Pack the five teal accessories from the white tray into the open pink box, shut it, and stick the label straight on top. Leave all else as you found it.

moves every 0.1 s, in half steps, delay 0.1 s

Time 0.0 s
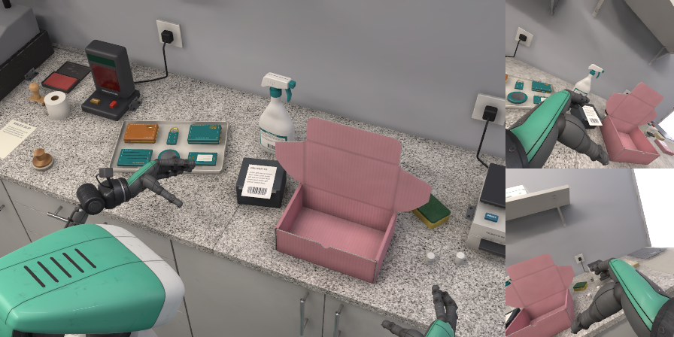C546 R563766413478539589585463537096t515488623i521606624m504606625r487607622l472604602e502820336 L444774506594530485480512403096t515512623i521394624m504394625r487393622l472396602e346817444

hold
Lm500502500
Li498500500m500519499r500511501l500502501
Li496500500m500544485r500542494l502524507
Li495500500m502555462r502563467l506554496
Lm502540457r503550448l507561468
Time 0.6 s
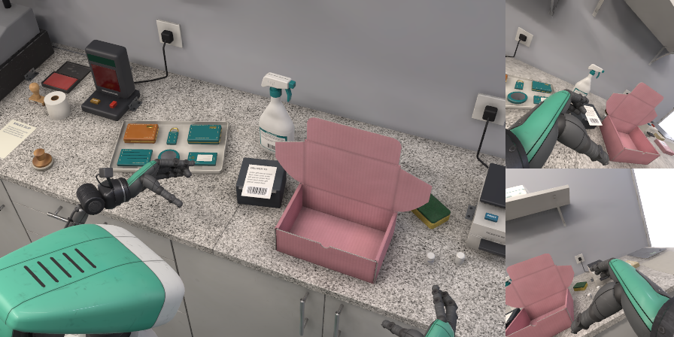C546 R563766413478539589585463537096t515488623i521606624m504606625r487607622l472604602e502820336 L444774506594530485480512403086t515512623i518395624m504429617r487424620l473411608e346817444

Li498500500m502517469l504536454
Ll502510464
Lm500501494l500500487
Lm500500496r500500495l500500495
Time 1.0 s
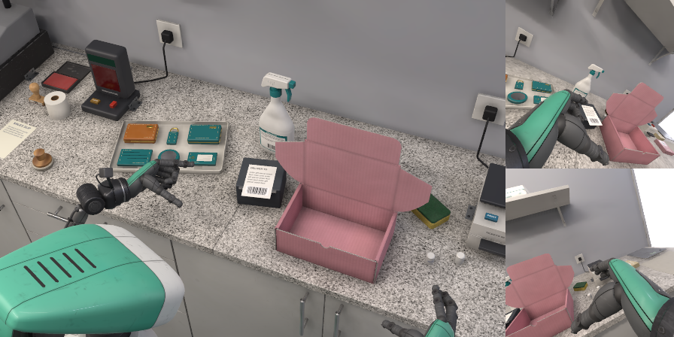C546 R563766412478539590585463537096t515488623i521606624m504606625r487607622l472604602e502820336 L444774506594530485480512403072t515512623i515395624m506456578r490460571l479461563e346817444

R499498502 Ll500500497
R496496507496496500500 Lr500500498l501500498
R489492517488492501500 Lr500500499
R484490526478488502500
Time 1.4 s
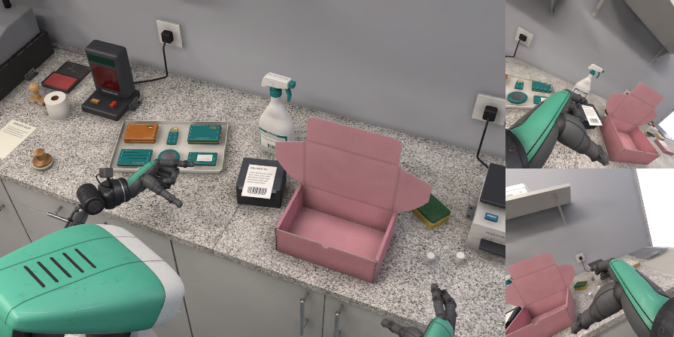C546 R563766414476540588584464540096t515488623i521606624m504606625r487607622l472604602e503820336 L444774506594530485480512403072t515512623i515395624m506456575r490460567l479461560e346817444

R479488532471486503500
R476488533465488502500
R475492530461490502500
R479494523456494502500e569426489
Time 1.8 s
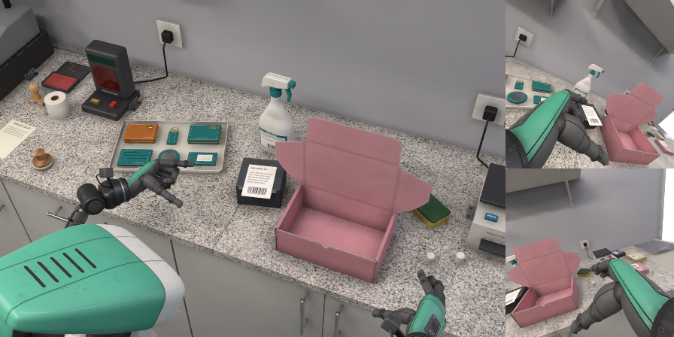C546 R558764420467558574581476554096t515488623i521606624m504606625r487607622l472604602e515810332 L444774506594530485480512403072t515512623i515394624m506456575r490460566l479461560e346817444

R483496516457498500500
R487498511462502500500
R490500506469504499500
R495498502476504499500
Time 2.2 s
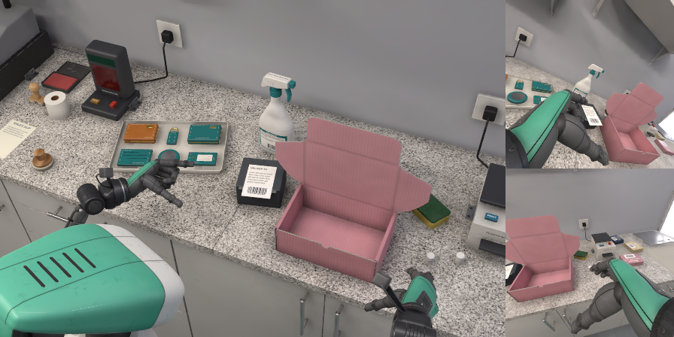C546 R555764422466577554580495559096t515488623i521606624m504606625r487607622l472604602e528794330 L444774506594530485480512403072t515512623i515394624m506456575r490460566l479461560e346817444

R497498501486504497500
hold
hold
hold
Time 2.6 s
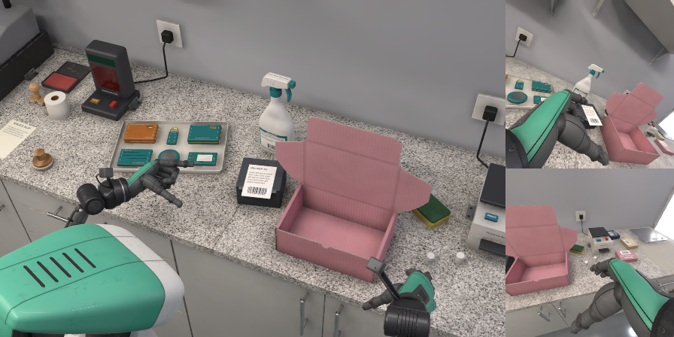C546 R554764422468582547582499558096t515488623i521606624m504606625r487607622l472604602e532787329 L444774506594530485480512403072t515512623i515394624m506456575r490460566l479461560e346817444

L484502505499496506500t500495501i500505501
L465504511497490510500t500489502i500510502
L443508518496484516500t500492502i500508502m500500499l500499499
L427512523493480521500t500481502i500518503m500500497r500499498l500500498
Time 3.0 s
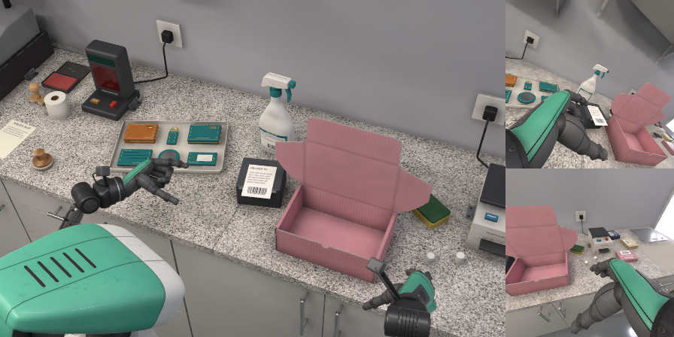C546 R554765422468582548582499558096t515488623i521606624m504606625r487607622l472604602e532787329 L439775508593534489485510402061t515505625i515402625m506456575r490460566l479461560e344816443

L419514525493478526500t500497500i500503500m501500500r500499500l499500500
L418514527493478526500t500494501i500507501m500500499r500500499l500500499
L417514529493478526500t501482500i501519499m500500498r500500497l500499498
L417516529491478527500t500504499i500496499m500500501r500500501l500500501
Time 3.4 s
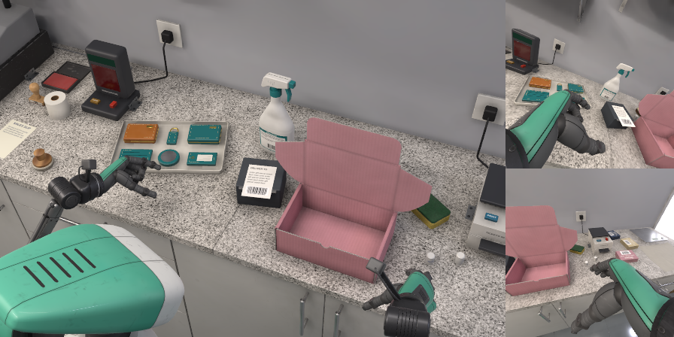C546 R554764422468582548582499558096t515488623i521606624m504606625r487607622l472604602e532787329 L422779515586551502499504400047t515496626i515412627m506456573r490460565l479461559e336812442

L417516529492476528500t500493499i500505499m500501500r500500499l501500500
L417514529492476528500t499503498i499495498m500500502r500500502l500500502
L417514529493476526500t500504499i500496499
L419516530493478526500t500512499i500487499l500500501
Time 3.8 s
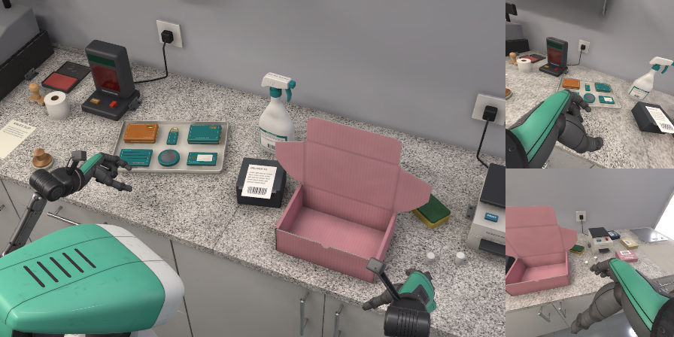C546 R554764422468582548582499558096t515488623i521606624m504606625r487607622l472604602e532787329 L403783521573567512516500401037t515489625i515418626m506457573r490460565l479461559e330807441

L424516528493478526500
L430512527494480524500
L445510519494484520500
L461506514495488513500
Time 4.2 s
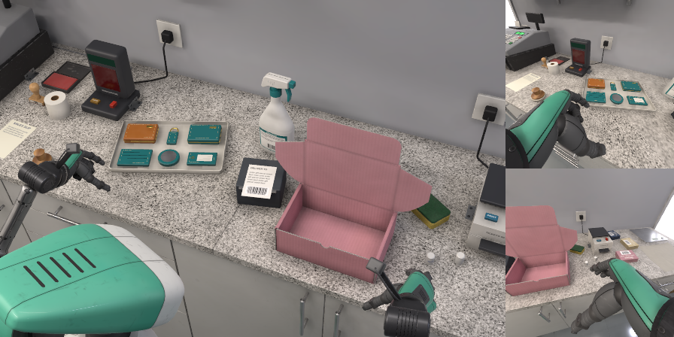C546 R554764422468582548582499558096t515488623i521606624m504606625r487607622l472604602e532787329 L387786528558579519531500405054t515500625i515406625m506456574r490460566l479461560e326803442

L480504508
hold
hold
hold
B503500501
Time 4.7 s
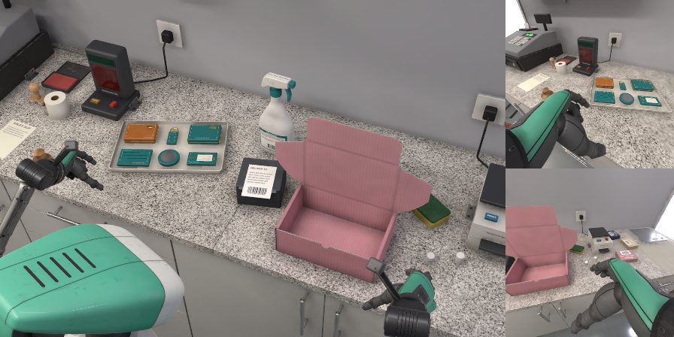C546 R554764422468582548582499558096t515488623i521606624m504606625r487607622l472604602e532787329 L383787529554582520535500406055t515501624i515405625m506456574r490460566l479461560e324801442

B510500505
B520499510
R503502506 B528499515
B534499518
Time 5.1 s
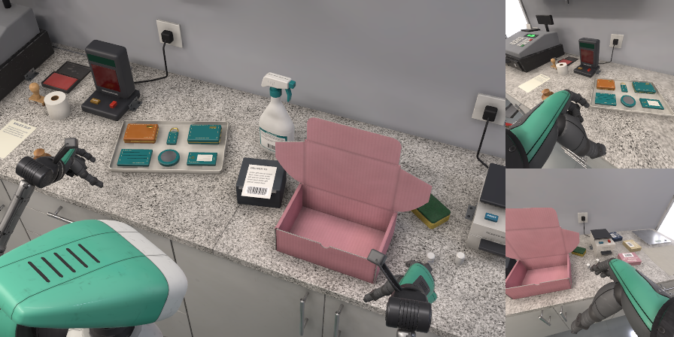C546 R555764429467582547581498559096t515488623i521606624m504606625r487607622l472604602e535787334 L383787532554581521537500407055t515501624i515405625m506456574r490460566l479461560e326801444

B536500519
B534500518
B528500515
B520499510
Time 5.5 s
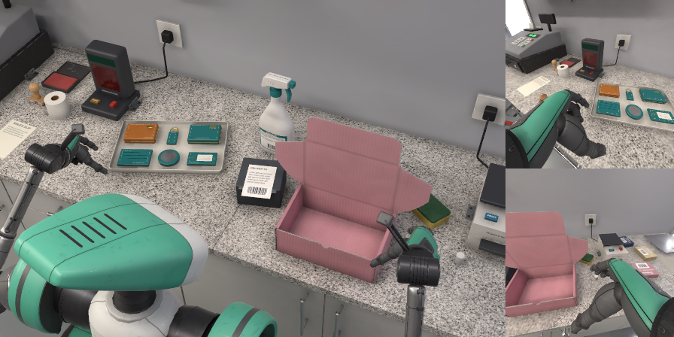C546 R561765451464582545577499564096t515488623i521606624m504606625r487607622l472604602e544787353 L382788544552582524542500409055t515501624i515405625m506456574r490460566l479461560e330801452

R498498495500500500500 B510499505
R499498493
hold
hold
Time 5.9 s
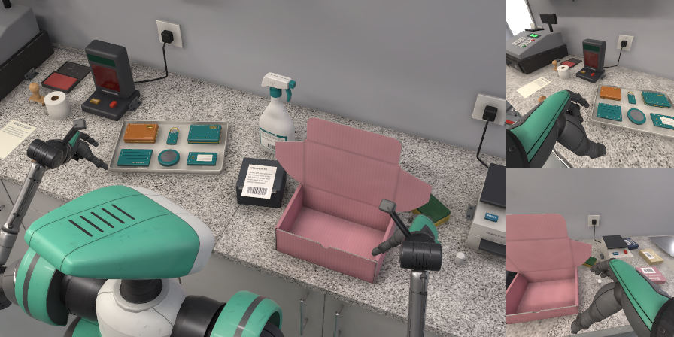C546 R562765455464582544576499565096t515488623i521606624m504606625r487607622l472604602e548787360 L382787547552582524543500410055t515501624i515405625m506456574r490460566l479461560e331801455

hold
hold
L502500501
hold
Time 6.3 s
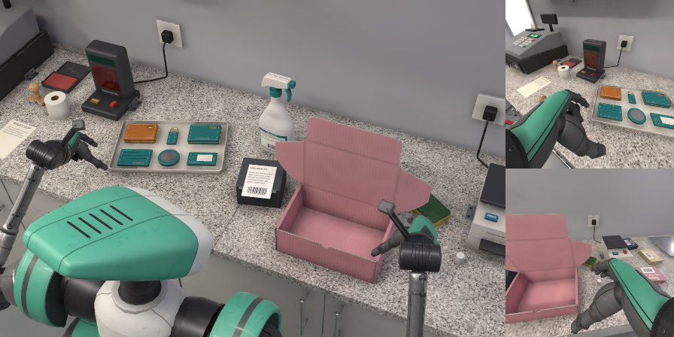C546 R561765455464582544576499565096t515488623i521606624m504606625r487607622l472604602e548787360 L382788547552582525543500410055t515501624i515405625m506456574r490460566l479461560e331801455

hold
hold
L517500515500504500500t500499500i500502500
L539498534500508500500t500496501i500505501
